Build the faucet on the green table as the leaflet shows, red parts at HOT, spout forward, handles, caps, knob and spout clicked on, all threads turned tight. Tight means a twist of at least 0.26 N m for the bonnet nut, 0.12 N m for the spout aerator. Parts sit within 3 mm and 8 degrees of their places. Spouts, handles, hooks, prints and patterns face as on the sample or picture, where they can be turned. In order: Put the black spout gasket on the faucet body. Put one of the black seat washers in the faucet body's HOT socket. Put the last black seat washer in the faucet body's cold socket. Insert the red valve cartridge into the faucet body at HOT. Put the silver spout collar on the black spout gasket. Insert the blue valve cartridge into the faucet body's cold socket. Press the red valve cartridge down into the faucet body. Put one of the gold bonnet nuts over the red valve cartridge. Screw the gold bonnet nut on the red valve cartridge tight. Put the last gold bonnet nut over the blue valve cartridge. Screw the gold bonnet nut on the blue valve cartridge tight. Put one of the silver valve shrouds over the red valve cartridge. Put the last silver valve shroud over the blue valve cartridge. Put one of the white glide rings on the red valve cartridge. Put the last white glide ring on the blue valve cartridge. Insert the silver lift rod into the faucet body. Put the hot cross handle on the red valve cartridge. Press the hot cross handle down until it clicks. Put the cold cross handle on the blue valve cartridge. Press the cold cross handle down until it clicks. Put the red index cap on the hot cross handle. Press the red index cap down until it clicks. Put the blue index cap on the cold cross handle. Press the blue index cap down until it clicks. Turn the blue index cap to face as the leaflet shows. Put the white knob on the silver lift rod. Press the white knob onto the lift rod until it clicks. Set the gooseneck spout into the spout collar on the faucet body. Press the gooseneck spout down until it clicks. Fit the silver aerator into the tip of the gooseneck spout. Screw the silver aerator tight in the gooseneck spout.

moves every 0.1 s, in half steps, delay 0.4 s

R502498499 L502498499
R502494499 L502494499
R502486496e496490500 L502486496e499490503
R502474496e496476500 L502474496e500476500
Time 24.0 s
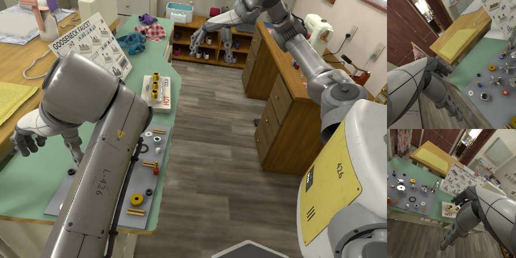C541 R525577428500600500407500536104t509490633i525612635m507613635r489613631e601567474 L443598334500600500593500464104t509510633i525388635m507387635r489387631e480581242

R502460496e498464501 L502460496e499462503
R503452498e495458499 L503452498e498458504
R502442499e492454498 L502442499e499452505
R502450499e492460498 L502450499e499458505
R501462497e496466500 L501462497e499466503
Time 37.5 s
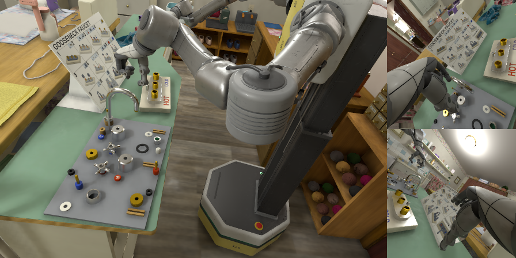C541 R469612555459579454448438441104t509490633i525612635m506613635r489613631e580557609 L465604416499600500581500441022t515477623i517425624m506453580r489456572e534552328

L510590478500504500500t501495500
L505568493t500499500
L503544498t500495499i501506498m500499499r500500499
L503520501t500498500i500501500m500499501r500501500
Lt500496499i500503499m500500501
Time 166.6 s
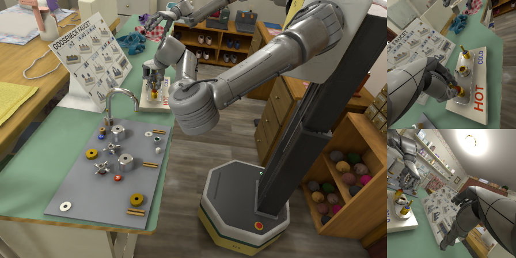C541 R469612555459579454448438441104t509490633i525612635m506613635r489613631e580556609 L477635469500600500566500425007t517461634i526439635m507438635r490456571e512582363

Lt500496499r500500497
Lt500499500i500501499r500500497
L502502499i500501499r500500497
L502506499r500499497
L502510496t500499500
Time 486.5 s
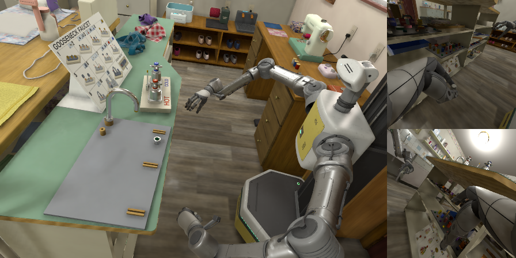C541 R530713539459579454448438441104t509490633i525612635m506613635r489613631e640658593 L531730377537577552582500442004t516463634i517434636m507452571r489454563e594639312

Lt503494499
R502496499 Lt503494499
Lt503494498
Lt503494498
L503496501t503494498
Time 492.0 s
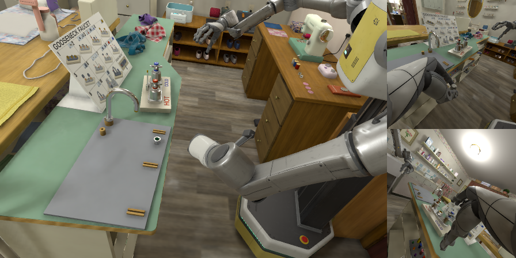C541 R529613539459579454448438441104t509490633i525612635m506613635r489613631e640557593 L530630377537577552582500442004t516463634i517434636m507452571r489454563e593538313

hold
hold
B505500500
B513500500
B522500500
B529500500
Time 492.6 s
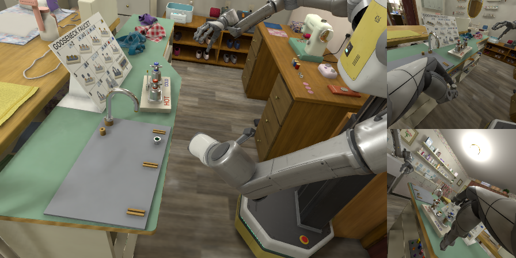C541 R529612539459579454448438441104t509490633i525612635m506613635r489613631e640556593 L530629377537577552582500442004t516463634i517434636m507452571r489454563e593536313

Lt503494499 B537500501
Lt503494499 B543500501
R503496501 Lt503494499 B548500500
Lt503494498 B550500500
Lt503494498 B551500501
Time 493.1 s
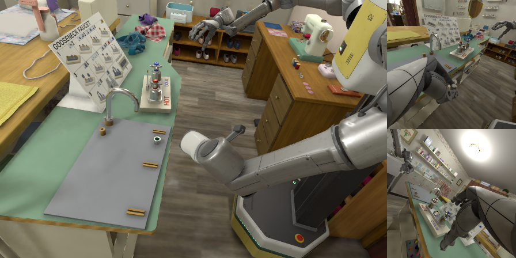C541 R521612541459579454448438441104t509490633i525612635m506613635r489613631e632556594 L522629380537577552582500442004t516463634i517434636m507452571r489454563e585536315

B551500501
B549500500
B545500500
B539500500
B533500501
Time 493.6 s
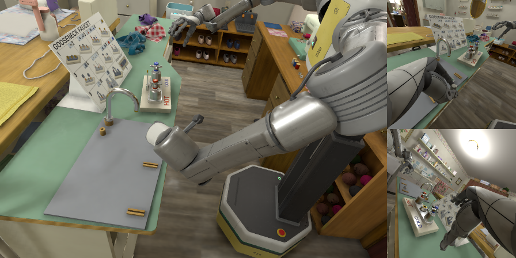C541 R496612547459579454448438441104t509490633i525612635m506613635r489613631e607556601 L497629386537577552582500442004t516463634i517434636m507452571r489454563e561536321

B525500501
B517500500
B508500500
hold
Lt503494499
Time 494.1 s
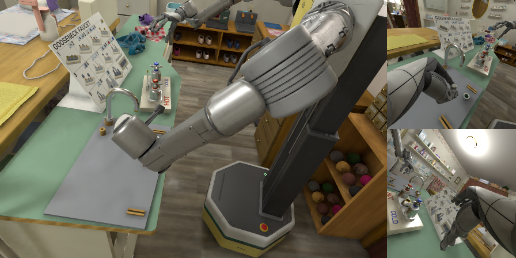C541 R472612553459579454448438441104t509490633i525612635m506613635r489613631e582556608 L474629392537577552582500442004t516463634i517434636m507452571r489454563e537536327

Lt503494499
Lt503494499
Lt503494498
Lt503494498
hold
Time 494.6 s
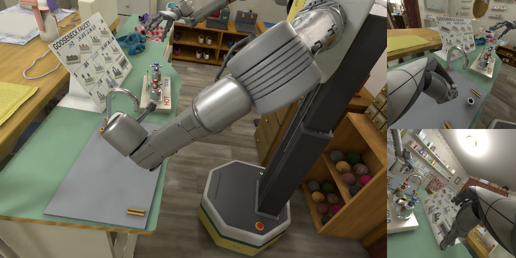C541 R470611554459579454448438441104t509490633i525612635m506613635r489613631e580556608 L472629392537577553582500443004t516463634i517434636m507452571r489454563e535536328

hold
hold
L499520503
L493544504
L490564503
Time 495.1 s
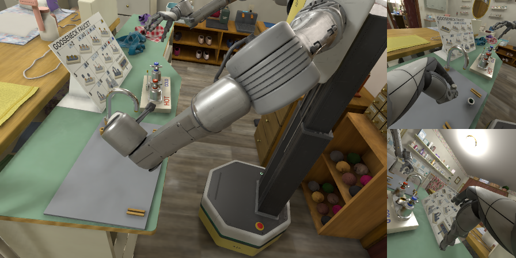C541 R469612554459579454448438441104t509490633i525612635m506613635r489613631e580556608 L471629393537577552582500443004t516463634i517434636m507452571r489454563e534536328

L491576505t503493498i501507498
L494574506t503492498i501509498m500500499r500500499
L498564504t503490497i501510497m500500498r500500498
L501546502t503489497i502511497
L503528501t503487496i502513496
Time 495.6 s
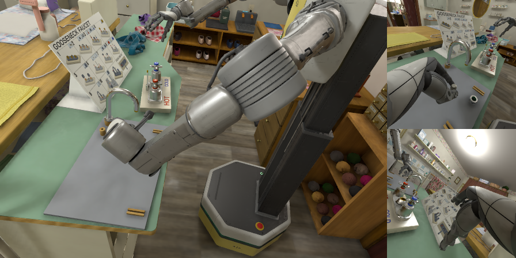C541 R469612554459579454448438441104t509490633i525612635m506613635r489613631e580556608 L470638393537576553582500442004t516463634i517434636m507452571r489454563e531542330

L503512501t503489497i502511497m500500499r500499499
L502502499t503494498i501507498
Lt502494498i500506498m499500500r500500501
Lt502494499m499500501
Lt503494499m500500502
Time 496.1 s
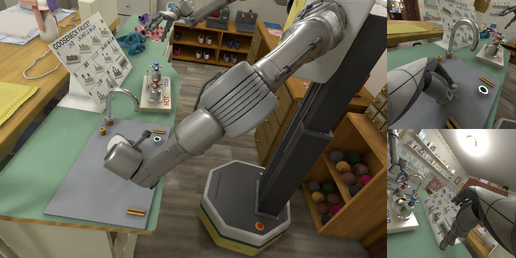C541 R469612554459579454448438441104t509490633i525612635m506613635r489613631e580556608 L469653394537576553582500442003t516463634i517435636m507452569r489454561e527555334

Lt503494499r500501501
Lt501497499i500503499m500501500
Lt500501500i500501500m500500499r500500499
Li500499500r500499499
Lt500501500
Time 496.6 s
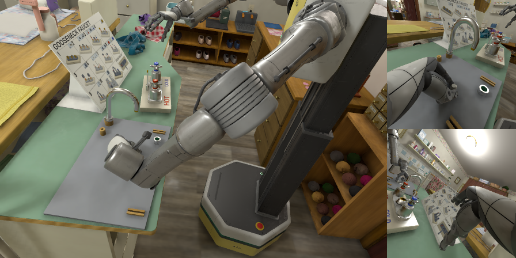C541 R469612554459579454448438441104t509490633i525612635m506613635r489613631e580556608 L469654394537577553582500443004t516463634i517434636m507452569r489454561e527555334

Lt500501500i500499500
Lt500502500i500499500
Lt499506500i499495500r500500501
Lt498512500i499490499m500502504r500502505
Lt498514500i500489499m500502505r500501506
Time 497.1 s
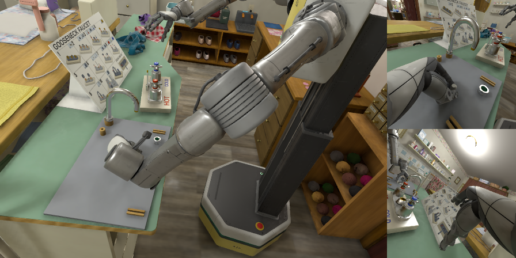C541 R469612554459579454448438441104t509490633i525612635m506613635r489613631e580556608 L469654394537577552582500443006t516464634i517433636m507452569r489454561e527555334

Lt498513500m499501508r500501506
Lt498510500i500499500m499500507r500501505
Lt499507501i500502501m500499505
Lr500501502
Lt499503501i500502500
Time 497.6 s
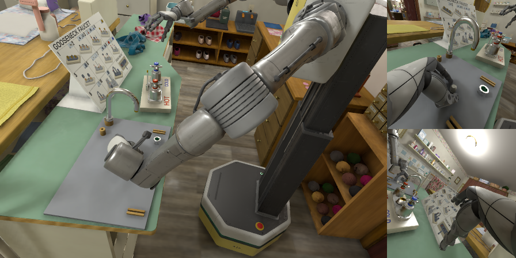C541 R469612554459579454448438441104t509490633i525612635m506613635r489613631e580556608 L468654394537577553582500443020t515474633i516422635m507454573r489455566e527555334

Lm500500501
Lt500502501
hold
Lt500502501
L503502501t500501501
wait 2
Lt500501500
Lt500501500
Lt500499500
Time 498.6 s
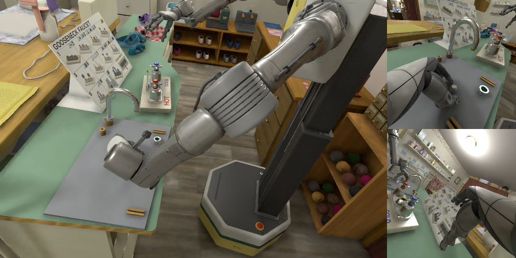C541 R469612554459579454448438441104t509490633i525612635m506613635r489613631e580556608 L468653393537577552582499443023t514477635i517423635m507453580r489457571e527555334

L503490501
L503470501
L502458503496498505500t500499500
L505462504484494509500t501498499
L507470505475490512500
L507474505468488516500t500499500
L506478506465486520500
L507478508464486521500
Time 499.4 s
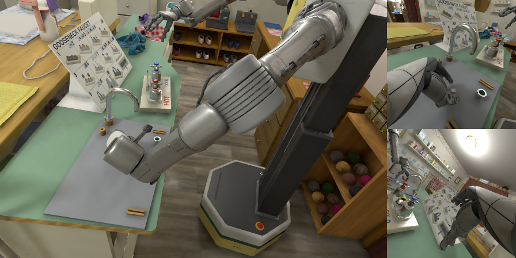C541 R469612554459579454448438441104t509490633i525612635m506613635r489613631e580556608 L468647394534580549583499444021t514476634i516423635m507453580r489457571e530548331

L507478508464486518500
L506478506466486517500
L506482506468488516500
L506484506472490516500
L504488502479492512500
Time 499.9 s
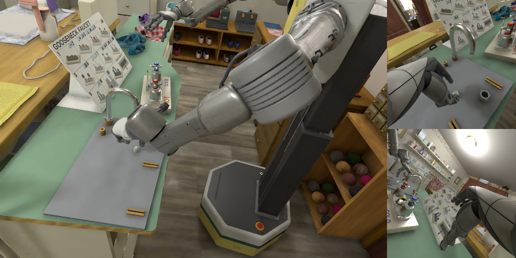C541 R469612554459579454448438441104t509490633i525612635m506613635r489613631e580556608 L469643394516595526589498455020t514475634i516423635m507453580r489457571e536540327

L504490500485494506500
L503494501490496503500
L503496501
hold
hold
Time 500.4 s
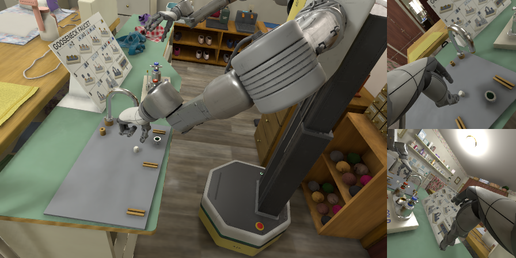C541 R469612554459579454448438441104t509490633i525612635m506613635r489613631e580556608 L469639394501600503593500464020t514475634i516423635m507453580r489457571e536535327

hold
hold
L503500501
L504500502
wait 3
Lt500501500i500499501m500500501
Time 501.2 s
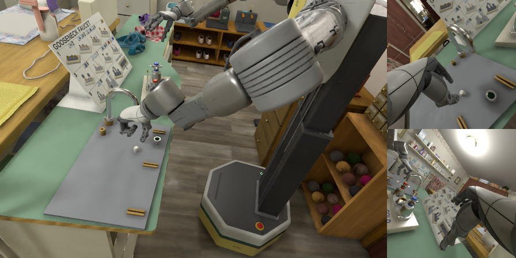C541 R469612554459579454448438441104t509490633i525612635m506613635r489613631e580556608 L469638394500600500594500466020t514475634i516423635m507453580r489457571e535535328

Lt498508501i501490502m499499512
Lt496521502i502481502m498486536
Lt495529499i505474499m498456549
Lt496525497i508476498m500444539
Lt498515497i507485498m502452516
Li504493499m502474502
hold
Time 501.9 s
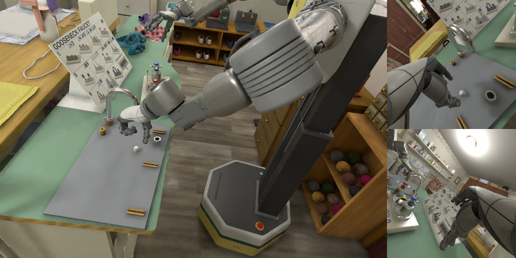C541 R469612554459579454448438441104t509490633i525612635m506613635r489613631e580556608 L469638394500600500594500466047t512490637i518408638m505446609r489457571e535535328

hold
L504492500500502500500t501495501i500503501m500504500
L504490500501504502500t501492501i500507501m500508500
L502500499t502490500i500510500m500511500
L502512499t502490500i500510500m500511500
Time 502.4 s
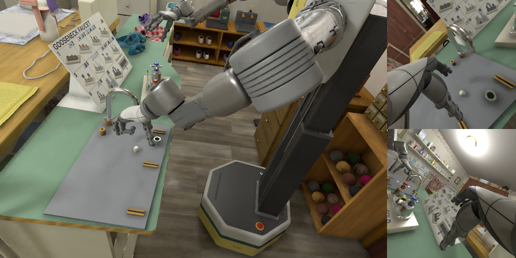C541 R469612554459579454448438441104t509490633i525612635m506613635r489613631e580556608 L469638394500600500594500466104t509510633i526388635m507388635r489457571e535535328

Lt502491500i500509499m500511500
Lt502491500i500509500m500510500
L503498501t502490500i500510500m500510500
Lt502489500i500510500m500510500
Lt502490500i500511500m500511500
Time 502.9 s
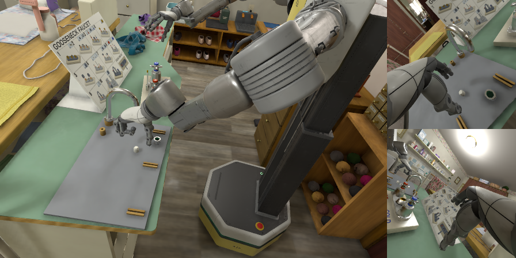C541 R469612554459579454448438441104t509490633i525612635m506613635r489613631e580556608 L470639394500600500593500464077t511495634i526402636m507403635r489457571e535536328

Lt502491500i500510500m500511500
Lt501491500i500510500m500507500
Lt501493500i500505500m500505500
Lt500498500i500505500m500504500
Li500501500m500501500
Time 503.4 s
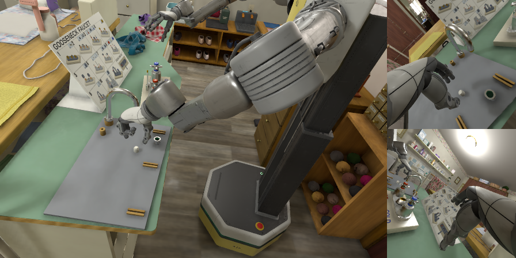C541 R469612554459579454448438441104t509490633i525612635m506613635r489613631e580556608 L470639394500600500593500464047t513481634i526417636m507418635r489457571e535536327

Lt500497499i500503499m500502499
Lt500500501i500501500m500501500
Lt499500500
Lt500495499i499503499m500503499r500500499
L500508500t500498500i499500500m501500500r500500501
L500524500i500499500m500499500r500500501
L500542500
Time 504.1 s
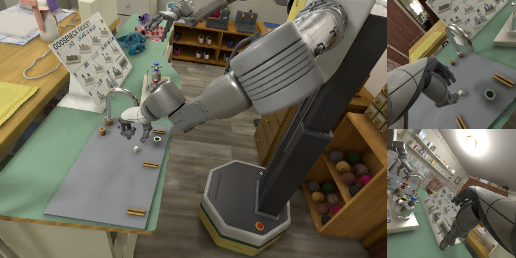C541 R469612554459579454448438441104t509490633i525612635m506613635r489613631e580556608 L470639394500600500593500464031t515474634i526427635m507427635r489457571e535536327

L500550500
L500548500
L502536499498500501500
L503520501
L504508500500500500500
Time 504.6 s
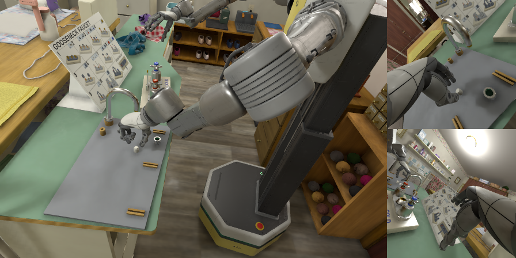C541 R469612554459579454448438441104t509490633i525612635m506613635r489613631e580556608 L469646394500600500593500464029t515472634i525427635m507427635r489457572e534540328

hold
L502498499
hold
hold
hold
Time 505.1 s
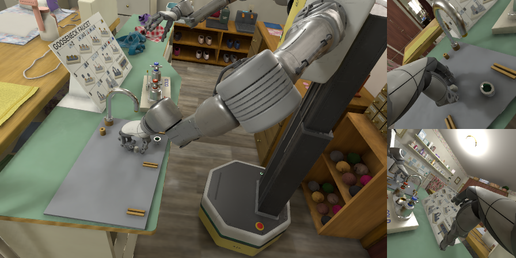C541 R469612554459579454448438441104t509490633i525612635m506613635r489613631e580556608 L469653394500600500593500464029t515472634i525427635m507427635r489457572e532547329

L500496500
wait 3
Lt501496500i500502500m500503500
Lt501494500i500504500m500504500
Li500504500m500504500
L503498501t501495500i500504500m500504500
Lt501496500i500504500m500504500
Lt501496500i500504500m500505500
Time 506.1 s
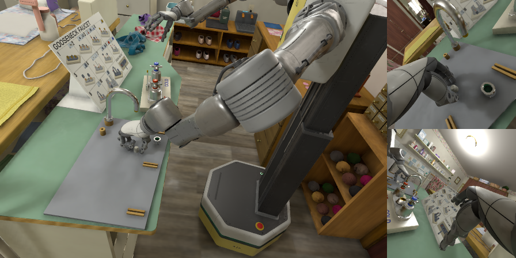C541 R469612554459579454448438441104t509490633i525612635m506613635r489613631e580556608 L469653394500600500593500464026t515470634i525428635m507428635r489457572e532546329

Lt501496500i500504500m500505500
Lt500500499i500500501m500505500
Lt500501500i500499500m500505500
Lt501495499i500503499m500501499r500500499
Lt501489497i499505498m500501498r500500497
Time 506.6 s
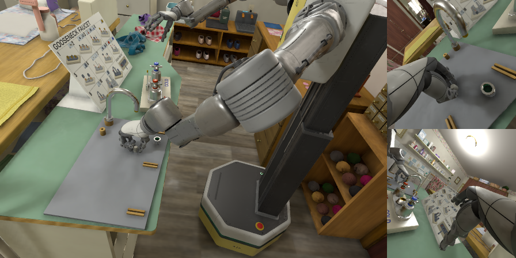C541 R469612554459579454448438441104t509490633i525612635m506613635r489613631e580556608 L469653394500600500593500464013t516463635i526434635m507435635r489457572e532546329

Lt501492498i499503499m500500499
Li499503499m500502499r500500497
Lt500493498i499505499m500503499r500500497
Lt500492498r500500497
Lt500492498r500500497
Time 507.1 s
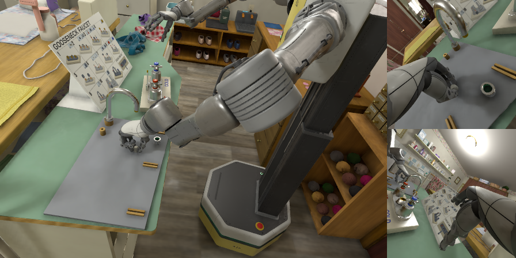C541 R469612554459579454448438441104t509490633i525612635m506613635r489613631e580556608 L469653394500600500593500464010t516462634i526435635m507437635r489456570e532546329

Lt500492498m500503499r500499497
L503488501t500492497r500499497
L504468502t500492497i499506498m500504498r500499497
L513454515t500492497
L529450539500502500500t500491498r500499498
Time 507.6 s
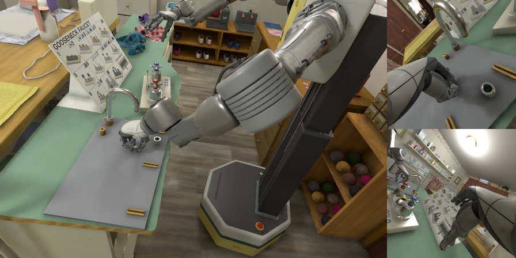C541 R469612554459579454448438441104t509490633i525612635m506613635r489613631e580556608 L469653394500600500593500464010t517461634i525434636m507437635r489456565e532546329

Re494504497 L547452565500506500500t500491498e485480511
Re496504498 L561456585500506500500t500490497r500498499e476490519
L568460597500506500500t501489496e467500524
L570460601499508498500t501489497i499506498
L563458605499508498500t500490497
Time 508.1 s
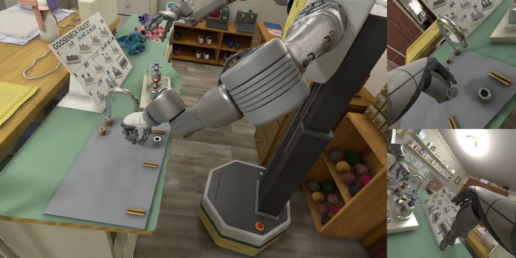C541 R469612554459579454448438441104t509490633i525612635m506613635r489613631e580556608 L472645398500600500593500463009t517462634i525435635m507437635r489455561e533541329

L554458610500508500500t500490497
L537456615500508500500t500490497e428518572
L514458617500508500500t500490497e420508590
L492460618500510500500t500490497e423498598
L469462615500510500500t500490497e431486600
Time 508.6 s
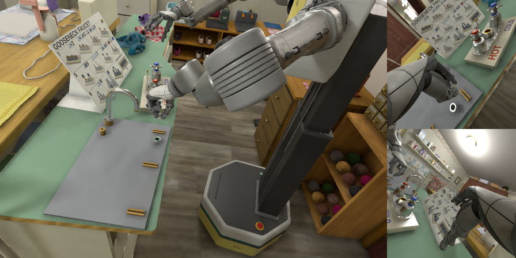C541 R469612554459579454448438441104t509490633i525612635m506613635r489613631e580556608 L489634424500600500591500457009t517461634i525435635m507437635r489453560e525542335

L452462609502508499500t500490497e439478598
L437464603502506499500t500490497e450474594
L429468597500506500500t500490497e459480589
L427468593501508502500t500490497e468478588
L433474583t500490497
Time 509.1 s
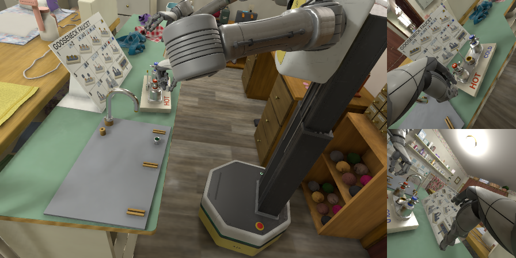C541 R469612554459579454448438441104t509490633i525612635m506613635r489613631e580556608 L490623455500600499587500450009t517461634i525435635m507437635r489453560e506543358

L444484567502504503500t500490497
L460498546502504503500t500490497
L480516521t500490497
L494522501t500490497
L501514495t500490497
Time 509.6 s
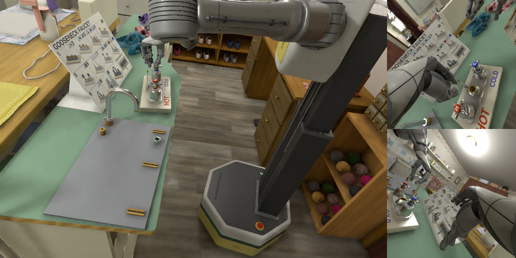C541 R469612554459579454448438441104t509490633i525612635m506613635r489613631e580556608 L472615482501600499584499445009t517461634i525435635m507437635r489453560e495536382

Lt500490497
Lt500490497
Lt500490497
Lt500490497i499507498
Lt500490497
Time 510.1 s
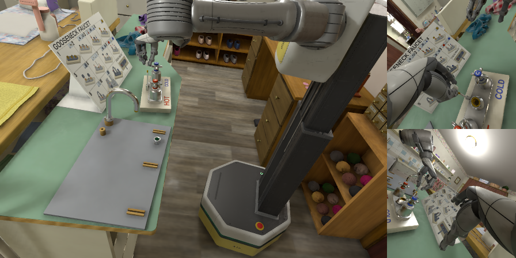C541 R469612554459579454448438441104t509490633i525612635m506613635r489613631e580556608 L466618489500600499583500444009t517461634i525435635m507437635r489453560e494539389

Lt500490497
Lt500490497
L501500495t500490497
Lt500490497
Lt500490497
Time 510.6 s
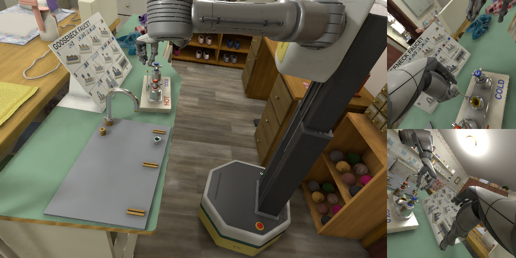C541 R469612554459579454448438441104t509490633i525612635m506613635r489613631e580556608 L466618489499600500583500444009t517461634i526435636m507437635r489453560e494540389

Lt500490497
Lt500490497
L502498496t500490497
L503500494t500490497
L505504493t500490497
L505506493t500490497
L503508494t500490497
L502510496t500490497
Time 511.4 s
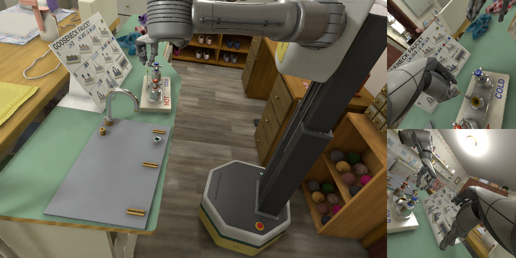C541 R469612554459579454448438441104t509490633i525612635m506613635r489613631e580556608 L466618488499600500583500444009t517461634i526435636m507437635r489453560e494540388

L502510496t499490497
L501508497t499490497
L502506499t499490497
L503504498t499490497e498496508
L502504496t499490497e499500505
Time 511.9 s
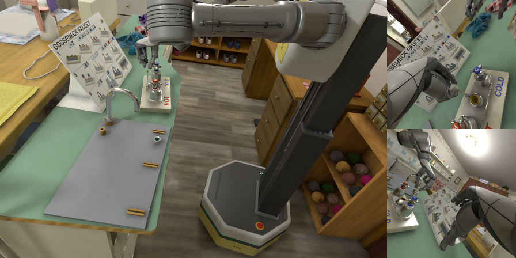C541 R469612554459579454448438441104t509490633i525612635m506613635r489613631e580556608 L467621487499600500583500444009t517461634i526435636m507437635r489453560e494541387

L501504497t499490497
L502504499t499490497
L502506499t499490497
L501508497t499490497
L502506496t499490497m500503499
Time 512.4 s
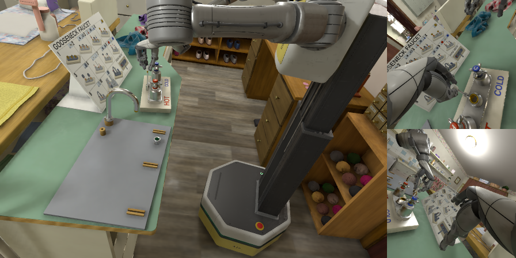C541 R469612554459579454448438441104t509490633i525612635m506613635r489613631e580556608 L467623487500600500583500444009t517461634i526435636m507437635r489453560e494542388

Lt499490497
Lt499490497
Lt499490497
L501498497t499490497
Lt499490497
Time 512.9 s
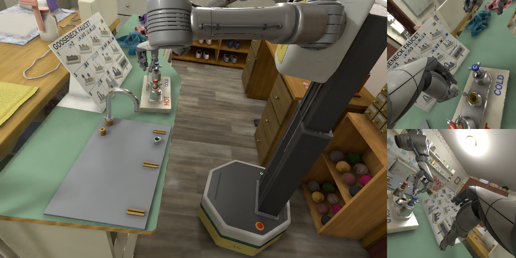C541 R469612554459579454448438441104t509490633i525612635m506613635r489613631e580556608 L467625487499600500583500444009t517461634i526435636m507437635r489453560e494544388

L500498496t499490497
L500498496t499490497
Lt499490497
Lt499490497
Lt499490497
Lt499491498i499506498
Lt500496499i500503499m500502499
Lt500500499i500499500m500499500
Lt500500499
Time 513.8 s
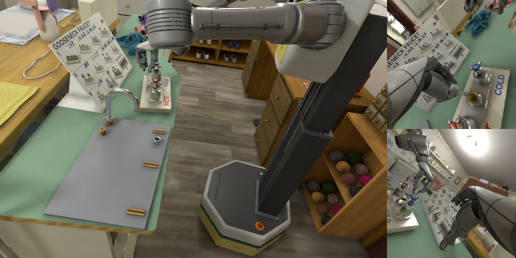C541 R469612554459579454448438441104t509490633i525612635m506613635r489613631e580556608 L467625487499600500583500444009t517461634i526435636m507437635r489453560e494544388

Lt500501500m500499500
Li500499500m500499500
Lt500502500i500498500m500498500
L501498497t500502500i500497500m500497500
Lt500502500i500498500r500501502
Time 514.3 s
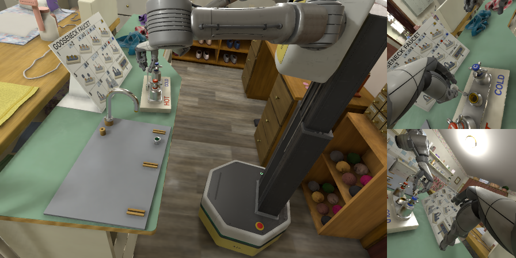C541 R469612554459579454448438441104t509490633i525612635m506613635r489613631e580556608 L467625487499600500583500444012t516463634i526433636m507436635r489453560e494544388

Lt500502500i500501500r500503506
Lr500503507
Lr500502507
Lr500501505
L503486498r500500503
